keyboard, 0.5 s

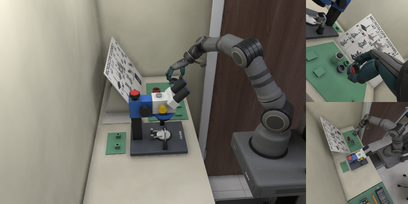R 94 654 1138, -17 99 0, -97 -16 -19, 31, tips 13 17 104, 20 60 105, 5 61 105. Base. Camera 1597, -1 57 82, 100 2 0

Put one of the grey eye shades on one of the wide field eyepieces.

> d31 r88 s117 i8 q27 j12 x15
